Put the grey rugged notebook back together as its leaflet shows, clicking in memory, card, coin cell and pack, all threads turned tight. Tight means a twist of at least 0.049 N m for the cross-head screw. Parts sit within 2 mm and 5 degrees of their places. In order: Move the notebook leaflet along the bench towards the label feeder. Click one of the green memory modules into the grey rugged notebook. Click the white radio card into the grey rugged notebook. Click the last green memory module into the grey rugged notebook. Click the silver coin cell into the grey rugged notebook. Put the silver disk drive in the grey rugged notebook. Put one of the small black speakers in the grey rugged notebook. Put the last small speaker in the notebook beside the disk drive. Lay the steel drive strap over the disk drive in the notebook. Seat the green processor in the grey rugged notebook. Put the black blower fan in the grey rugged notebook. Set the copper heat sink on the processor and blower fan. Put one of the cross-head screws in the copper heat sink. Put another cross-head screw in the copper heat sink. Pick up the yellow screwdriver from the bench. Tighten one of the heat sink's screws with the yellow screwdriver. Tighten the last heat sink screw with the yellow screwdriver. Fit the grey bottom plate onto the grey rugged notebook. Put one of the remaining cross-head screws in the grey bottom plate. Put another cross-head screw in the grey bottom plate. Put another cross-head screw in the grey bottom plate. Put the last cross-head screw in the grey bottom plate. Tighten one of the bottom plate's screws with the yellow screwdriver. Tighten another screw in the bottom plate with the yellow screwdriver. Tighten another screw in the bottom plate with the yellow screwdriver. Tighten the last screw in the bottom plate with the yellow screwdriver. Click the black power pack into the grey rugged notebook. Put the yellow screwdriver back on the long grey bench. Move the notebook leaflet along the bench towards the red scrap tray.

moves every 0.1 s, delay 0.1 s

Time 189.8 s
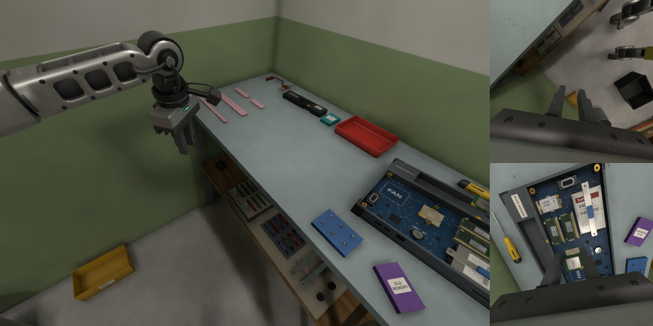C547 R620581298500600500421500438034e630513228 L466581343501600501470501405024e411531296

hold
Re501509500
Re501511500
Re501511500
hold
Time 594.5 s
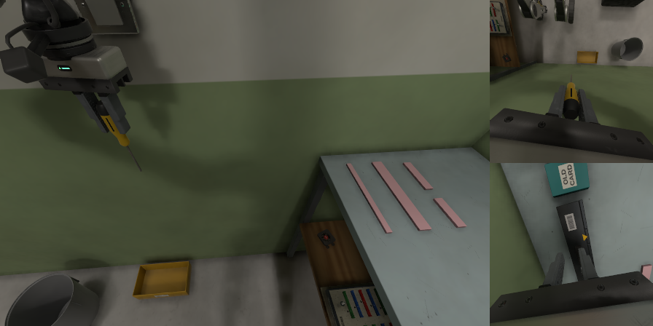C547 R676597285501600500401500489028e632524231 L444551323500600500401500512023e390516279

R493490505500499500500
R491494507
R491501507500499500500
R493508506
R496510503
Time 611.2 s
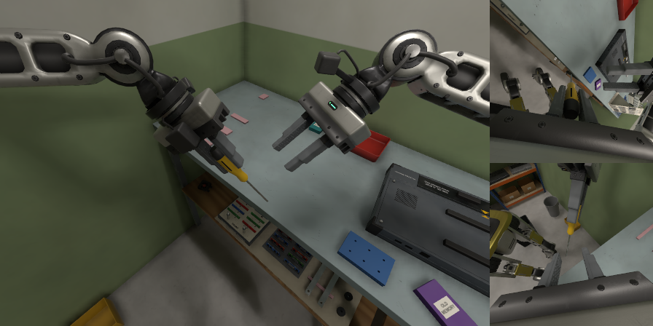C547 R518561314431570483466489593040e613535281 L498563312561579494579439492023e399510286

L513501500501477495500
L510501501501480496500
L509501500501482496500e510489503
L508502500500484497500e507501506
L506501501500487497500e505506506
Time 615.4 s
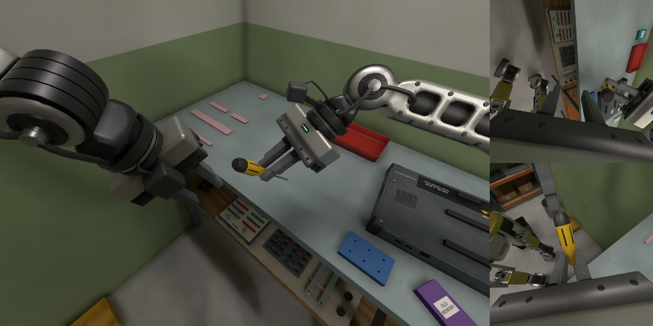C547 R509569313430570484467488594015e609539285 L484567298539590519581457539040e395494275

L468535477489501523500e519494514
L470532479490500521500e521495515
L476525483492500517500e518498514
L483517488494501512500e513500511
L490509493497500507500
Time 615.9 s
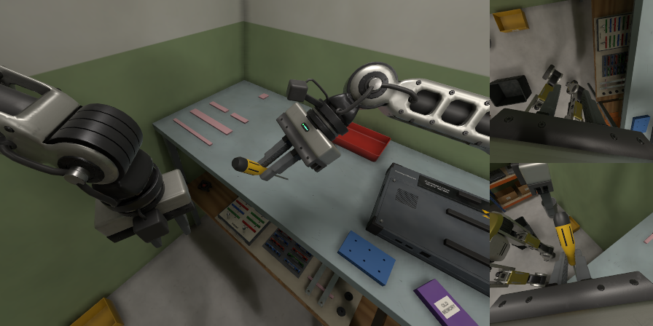C547 R509569313430570484467488594015e609539285 L470582288506600503591494542040e404492282

L496504497
hold
hold
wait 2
R505501501500501500500
R513502502501503498500
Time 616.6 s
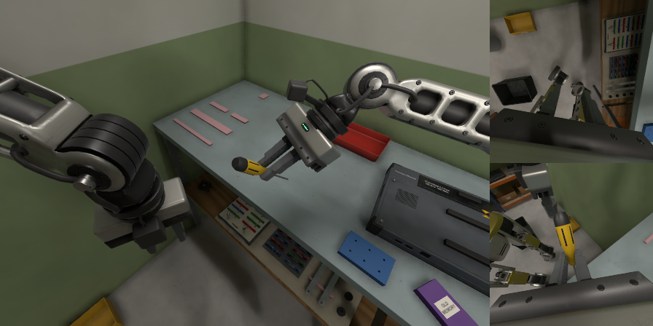C547 R509569313430570484467488594015e609539285 L467585286500600500591500542040e406492284

R527504504502506496500
R543506507502509494500
R556509509502512493500
R564510510502514491500
R567510510502515490500
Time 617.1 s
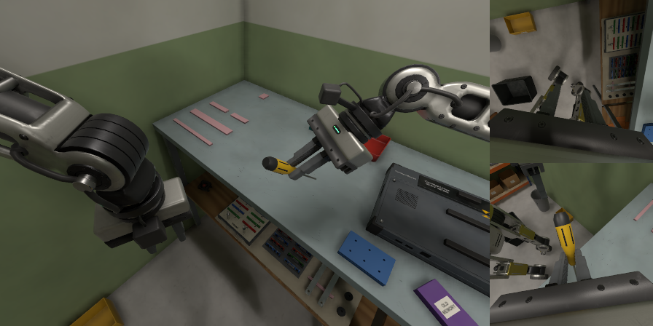C547 R527572315435576496479487597015e619536273 L467585286500600500591500542040e406492284

R568510510502515490500
R569511510502514490500
R570511510501514490500
R570510510500515490500
R569510509499515490500
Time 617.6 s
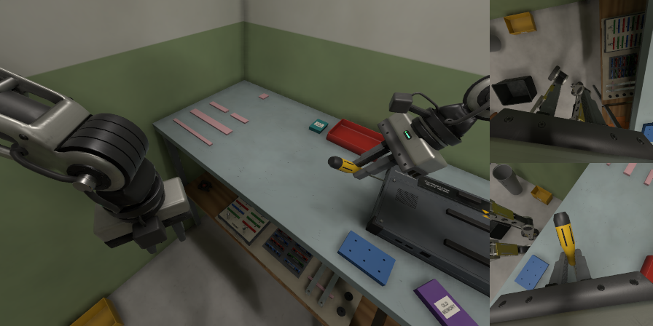C547 R560577320449585513501486599015e629530252 L467585286500600500591500542040e406492284

R569510509499515489500
R570510509499515489500
R570510509498515490500
R570510509498515490500
R570510508498515490500
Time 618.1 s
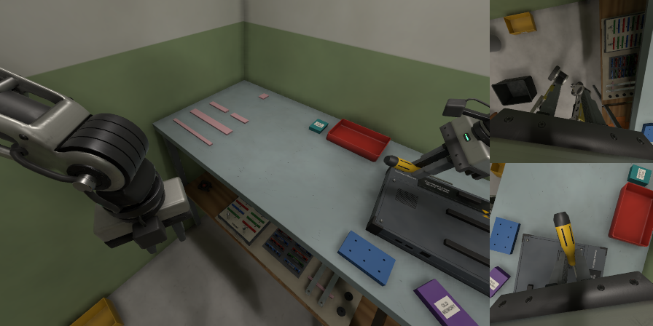C547 R602583326473594523528485595015e631527243 L467585286500600500591500542040e406492284

R569510508497515490500
R569509508496515490500
R569509508496515491500e498504518
R568510508496514491500e495504523
R566509507496514491500
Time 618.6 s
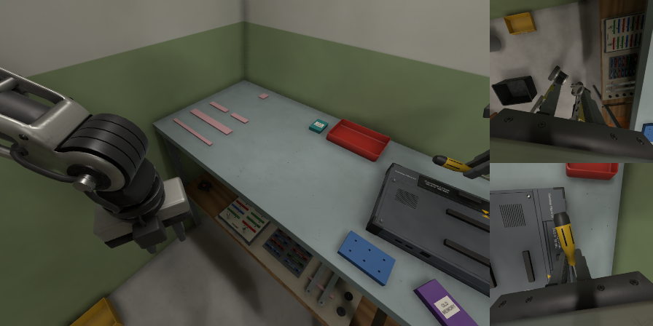C547 R640588329496598520551484585015e630528247 L467585286500600500591500542040e406492284

R556511506496512492500
R542513505497509494500
R525516504498506496500
R511519503
R503520502
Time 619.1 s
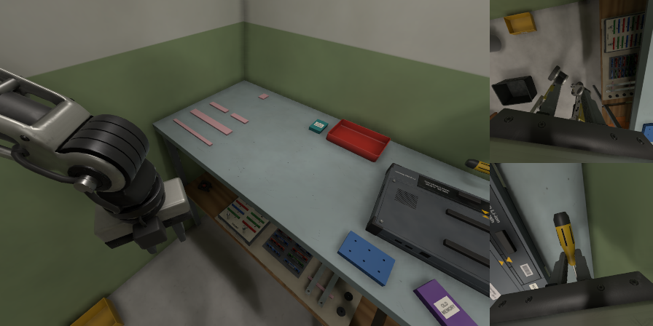C547 R666595331510599513565483575015e625533261 L467585286500600500591500542040e406492284

R500520501
R499519501
R499518501
R499515501
R500512500
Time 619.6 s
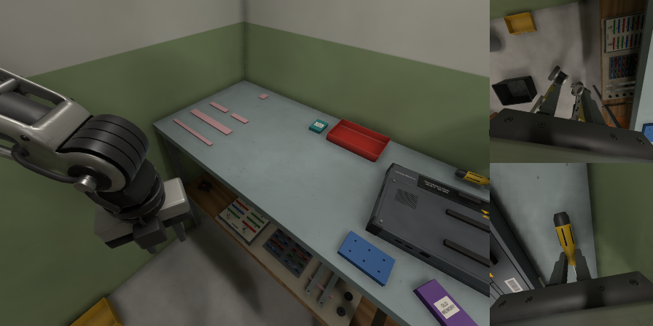C547 R667606332511599513565483574015e624537265 L467585286500600500591500542040e406492284

R500508500
R500504500
R500503500
hold
hold
hold
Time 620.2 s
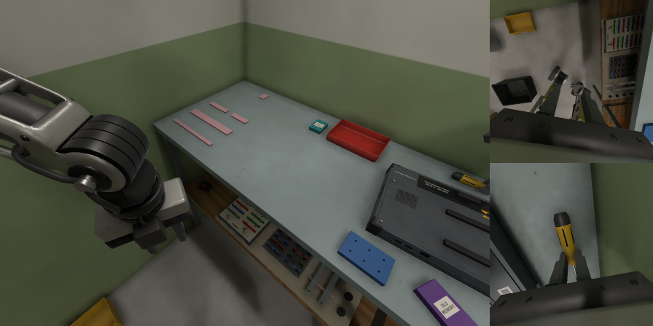C546 R667609332511598514565482574014e623538266 L467585286500600500591500542040e406492284

R500503500499500499513
hold
hold
hold
R500498500 L497499502500503500500e494505498
R500493500 L492499505500508500500e484512495
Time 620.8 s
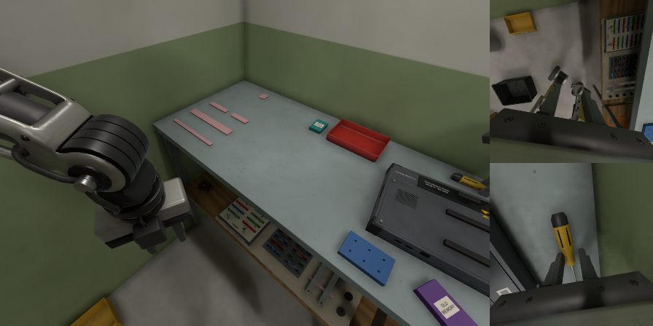C546 R667609332512598513565482574027e623538266 L467585286500600500591500542040e406492284

R499483500 L482499509500516500500e475517488
R499472500500500500500 L470498515500525500500e462523477
R494467497499497501500 L461497520500532500500e457531469
R485468491499493501500 L455496522500537500500e456536462
R474472485498489502500 L452496523500540500500e466530462
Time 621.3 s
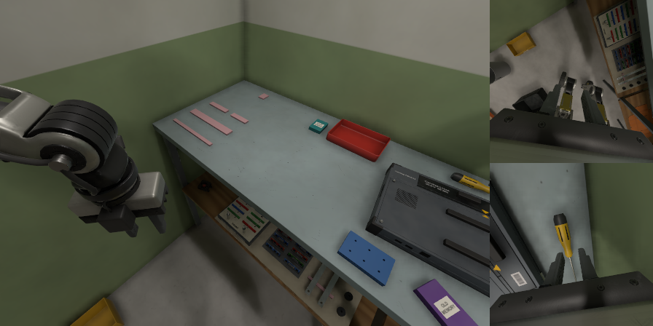C547 R666601332511599513564483575027e625534262 L457584291500600500599500514040e390503275

R462478477496483503500 L452496524500541501500
R452482472495479503500 L454497524500540501500
R446485468494476503500 L457497522500538500500
R445486467493475503500 L463497518501532500500
R448487469493476503500 L475497513501523500500
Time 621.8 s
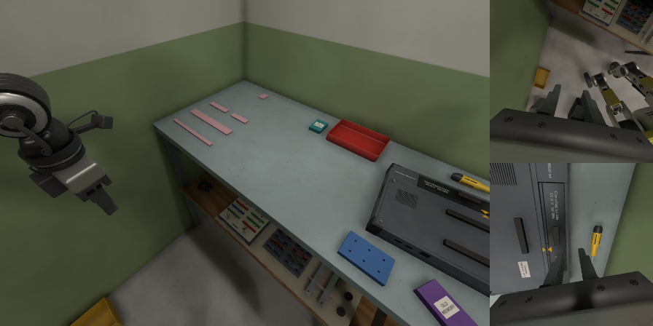C547 R645587319504600508536491593027e631527244 L430582305500600499580499440040e377514257

R456490474494480502500 L486498509500514501500
R470493482496486501500 L494499504500506501500
R482496490497492501500
R492498495
R497500499
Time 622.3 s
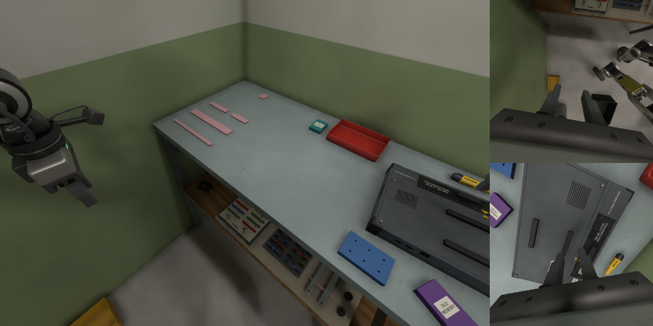C547 R625582307501600500506499600027e632524235 L423581309500600500563500423040e376515255

hold
hold
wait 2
R500501501
hold
hold
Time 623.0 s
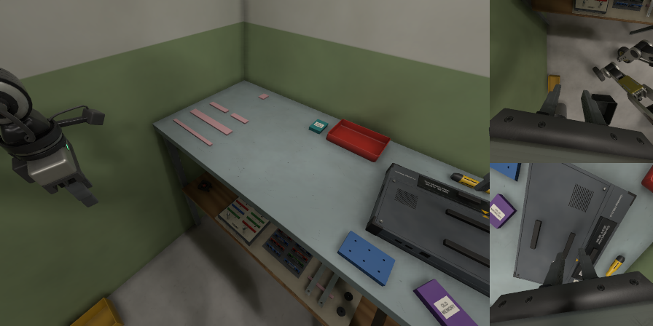C547 R624582307500600500506500600027e631524236 L423581309500600500564500423040e376515255

hold
B499500498
B497500488
B493500473
R501500499 L501500500 B489500458
B486501445
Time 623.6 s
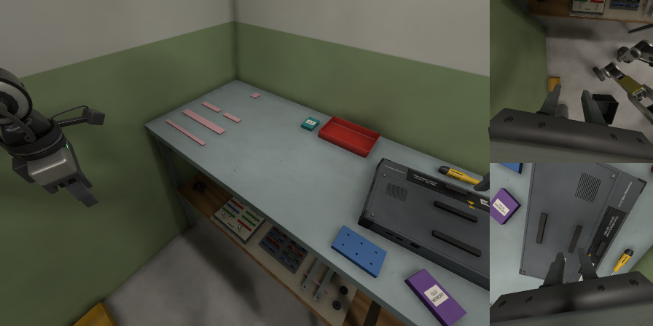C547 R624582307500600500506500600027e631524238 L423581308500600500564500423040e376515253

R501499498 L501500500 B483501435
B482501430
B482501429
B483501432
B484501438
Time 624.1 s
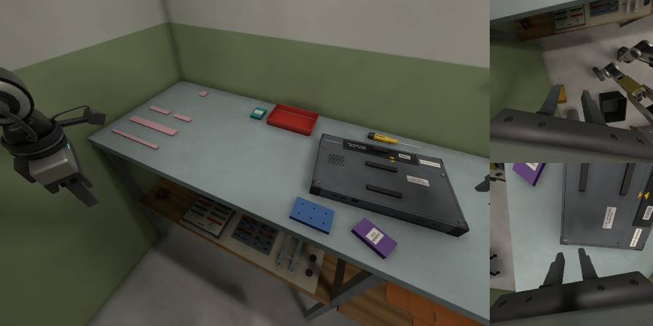C547 R625582307500600500506500600027e631524240 L423581309500600500564500423040e375515253

B487501448
B490501461
R499500501 B494500477
R499501502 L499500500 B498500491
R499501502 L499500500 B500500495
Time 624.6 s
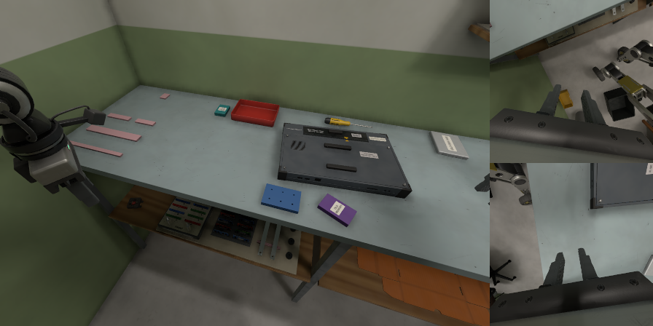C546 R624582307500600500506500600027e631524236 L423581309500600500564500423040e376515255

B501500490
B501500482
B501500475
R501500499 B501500468
B501500462
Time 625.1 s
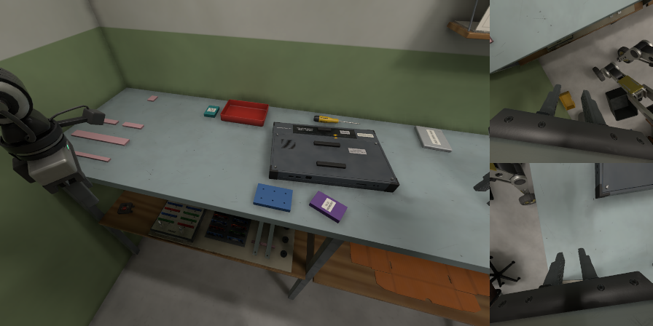C547 R624582307500600500506500600027e631524237 L423581309500600500564500423040e376515253

B502500456
B502500450
R500500500 L501500501 B502500444
B502500439
B503500435
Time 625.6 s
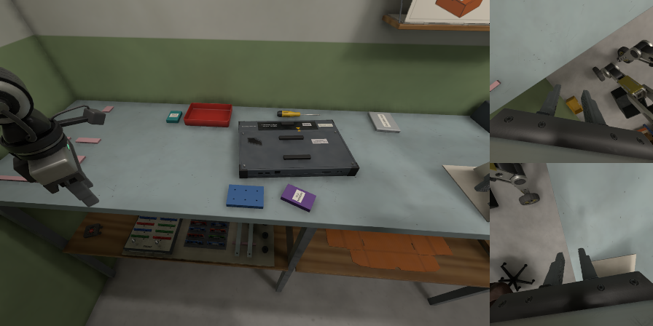C547 R625582307500600500506500600027e631524238 L423581309500600500564500423040e376515252

B503499431
R500500500 B503499427
R501500499 B503500423
B503500420
B503500418
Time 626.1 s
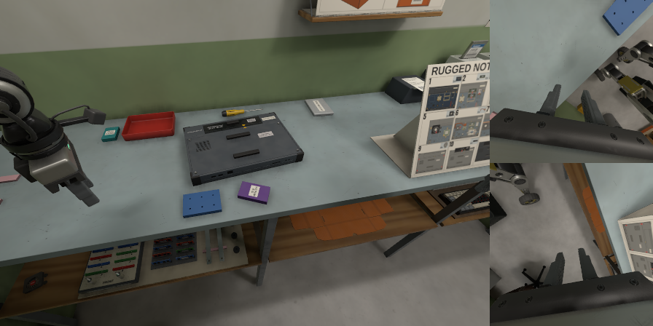C547 R625582307500600500506500600027e631524235 L423581309500600500564500423040e376515255

B503500417
B504500416
L500500500 B504500415
B503500415
B503499416
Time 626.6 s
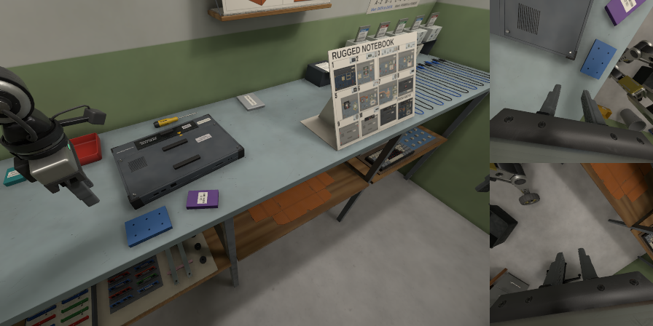C547 R625582307500600500506500600027e632524235 L423581309500600500564500423040e376515255

B503499417
B504500418
B503500421
B503500424
B503500427
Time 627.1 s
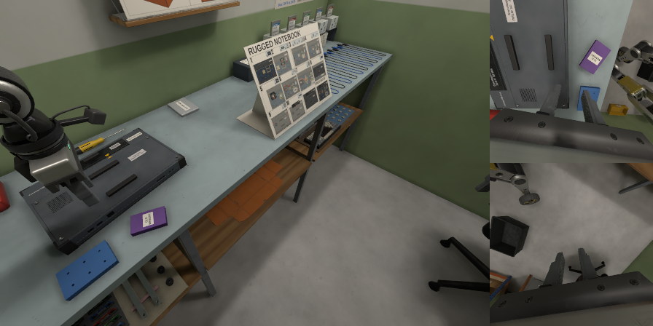C547 R625582307500600500506500600027e631524238 L423581309500600500564500423040e376515251

B503500431
B503500436
B502500441
B502500445
B502500451
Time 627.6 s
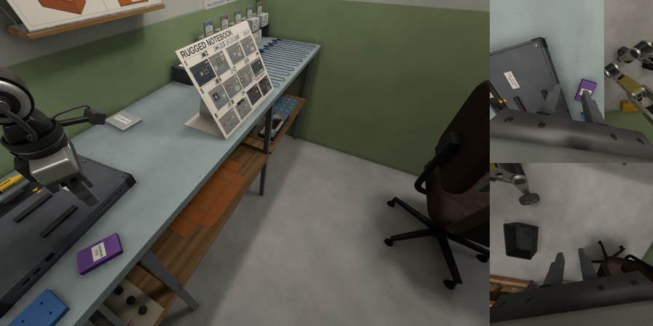C547 R625582307500600500506500600027e631524235 L423581309500600500564500423040e376515255

R500500501 B502500457
R499500501 L499500500 B501500463
L499500499 B501500469
B501500476
R500500501 B501500484
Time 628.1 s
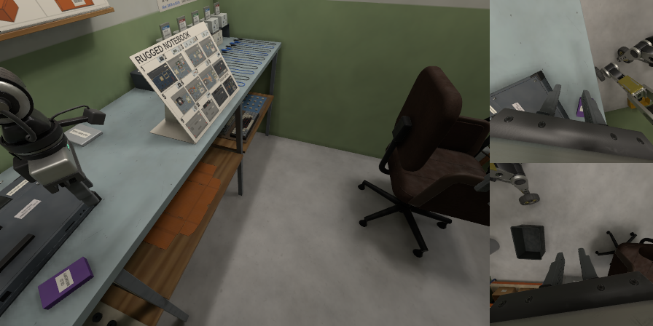C546 R624582307500600500506500600027e631524237 L423581309500600500564500423040e376515254

R499500501 L499500500 B501500491
R499500501 B502500495
B508499494
B519499487
B532499478
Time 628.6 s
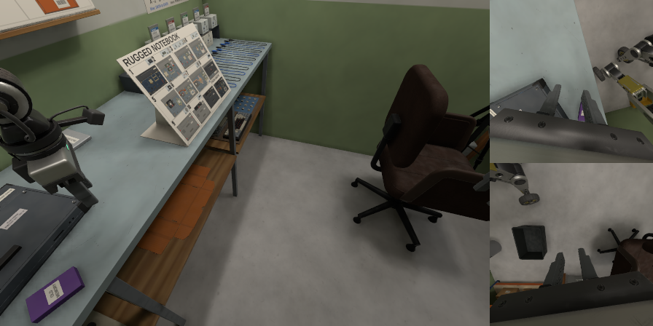C546 R624582308500600500506500600027e631524236 L423581309500600500564500423040e376515254

R501501501 L501501502 B543499469
B552499463
L501501501 B559498458
B563497456
B565497454
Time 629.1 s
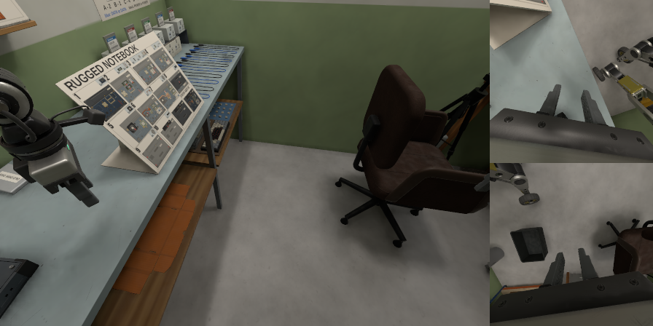C546 R625582307500600500506500600027e631524234 L423582309500600500564500423040e376515249

B564498454
R500500499 B561498456
B555498461
B547498466
L500499499 B538499473
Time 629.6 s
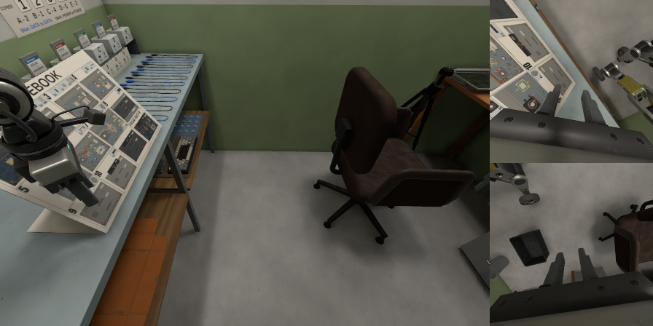C547 R624582307500600500506500600027e631524234 L423582309500600500564500423040e376515250

B527499481
R500499500 B515500489
R500499500 L499499498
hold
hold
